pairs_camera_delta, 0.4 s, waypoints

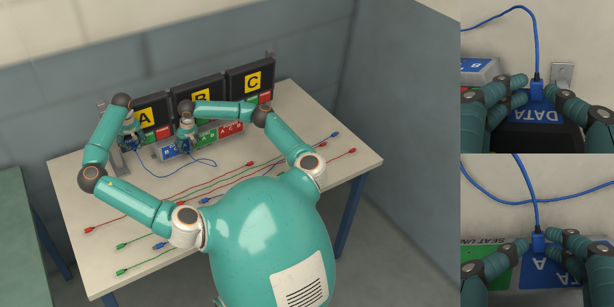R -185 -22 1746, -7 65 76, -86 35 -37, 17, tips 0 -18 144, 12 16 147, -12 16 147. L -381 -31 1588, -2 62 78, -89 35 -29, 17, tips 0 16 145, 12 -18 146, -12 -18 146. Base. Camera 2087, -2 -71 -70

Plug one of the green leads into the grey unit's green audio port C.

R: position x=+73 y=+10 z=-55 rotation rx=+0.1 ry=+17.1 rz=+16.3 grip=+22 thumb thumb_x=+0 thumb_y=-11 thumb_z=+1 index index_x=+0 index_y=+12 index_z=+0 middle middle_x=+0 middle_y=+12 middle_z=+0 | L: position x=+37 y=+49 z=-55 rotation rx=-0.7 ry=-16.3 rz=-16.5 grip=+22 thumb thumb_x=+0 thumb_y=+12 thumb_z=+0 index index_x=+0 index_y=-10 index_z=+0 middle middle_x=+0 middle_y=-11 middle_z=+0 | base forward=-1 left=+0 turn_left=+0.0
